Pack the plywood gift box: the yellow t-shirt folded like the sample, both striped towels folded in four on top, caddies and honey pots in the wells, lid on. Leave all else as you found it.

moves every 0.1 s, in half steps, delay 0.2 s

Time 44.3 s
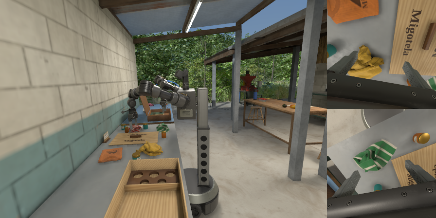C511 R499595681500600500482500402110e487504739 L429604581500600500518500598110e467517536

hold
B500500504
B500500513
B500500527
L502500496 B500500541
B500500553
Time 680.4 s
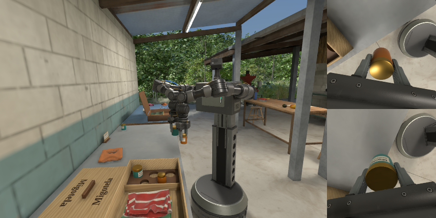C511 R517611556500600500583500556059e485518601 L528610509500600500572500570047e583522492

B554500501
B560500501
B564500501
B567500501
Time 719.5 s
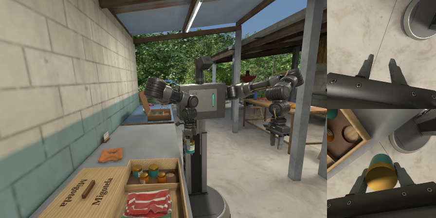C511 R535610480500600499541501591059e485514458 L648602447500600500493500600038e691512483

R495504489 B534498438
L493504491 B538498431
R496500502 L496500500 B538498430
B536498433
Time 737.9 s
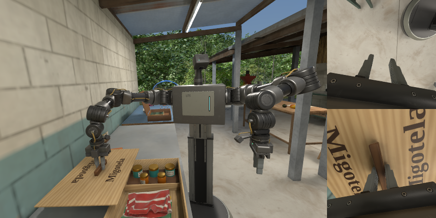C511 R415614433500600500600500497018e422525491 L594603398500600500529500596038e648512418

R574494487
R574494485e520488476
R574494485e525482472
R574494485500498500500e525486472
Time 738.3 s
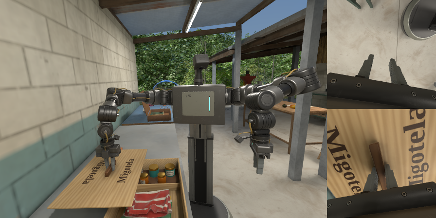C511 R429614431500600500600500497018e425525487 L594603398500600500529500596038e648512418

R574496487e525494472
R574494487e525496472
R573496489e527500470
R572494487e529496471
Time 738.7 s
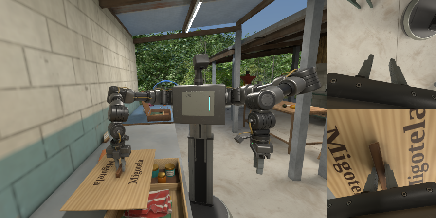C511 R441614428500600500600500497018e428523483 L595603398500600500529500596038e648512418

R574496487
R574494485
R574496487
R572496487e541492466
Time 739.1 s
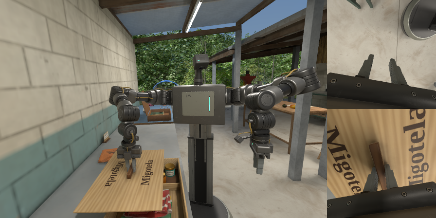C511 R457614425500600500600500497018e435523476 L594603398500600500529500596038e648512418

R570504486e548484464
R565510488e545492466
R549518493500498500500e531510475
R532524497e520520482
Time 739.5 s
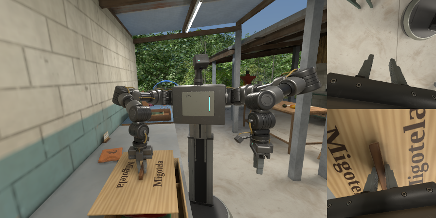C511 R471615422500600500600500497018e443522469 L595603398500600500529500596038e648512418

R512524499e511518489
R504520500e509512493
hold
R502500502
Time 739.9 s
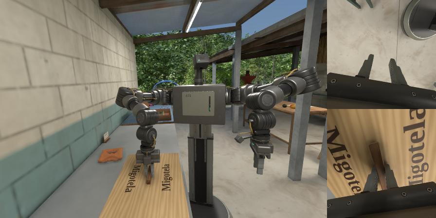C511 R477620421500600501600500498018e446526467 L595603398500600500529500596038e648512418

hold
hold
hold
hold
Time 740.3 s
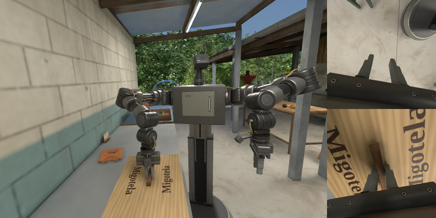C511 R477621421500600500600500498018e446526467 L595603398500600500529500596038e648512418

R500496500
R500498500
R500500502
R500502502500502502500
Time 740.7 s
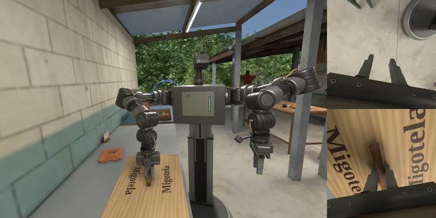C511 R477621421500600500600500498018e446526467 L595603398500600500529500596038e648512418

hold
R500500500
hold
hold
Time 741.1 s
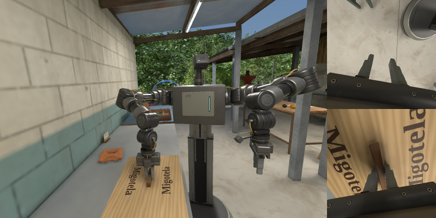C511 R477622421499600500600501497018e446527466 L595603398500600500529500596038e648512418

hold
R502496502
hold
R502498502
R500500500
R500500500
R500500502
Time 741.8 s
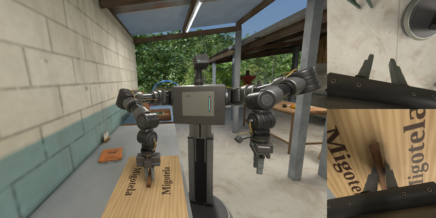C511 R477623421499600500600501497018e446527466 L595603398500600500529500596038e648512418

R502500502
R502500502
R502500500
hold
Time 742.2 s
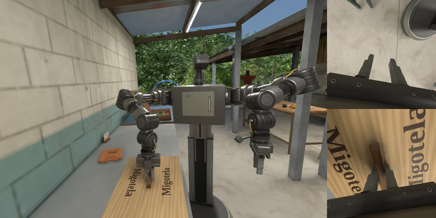C511 R477624421499600500600501497018e447528466 L595603398500600500529500596038e648512418

R500500502
R500500502
R500502502
R502500504500500498500
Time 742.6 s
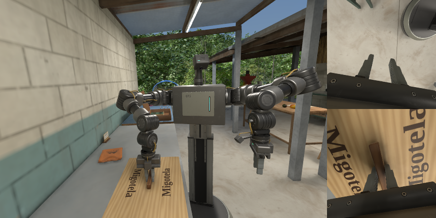C511 R477625421499600500600501497018e447529466 L595603398500600500529500596038e648512418

R502500504500500500500
R500500502
R502502502
R502504502
R502506502500500500500
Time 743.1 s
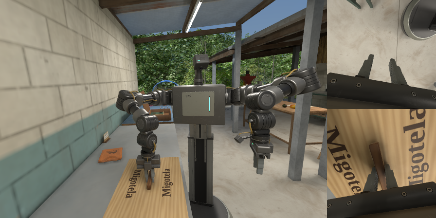C511 R477626421500600500600500498018e446529466 L595603398500600500529500596038e648512418

R500496500
R500496502
hold
hold
hold
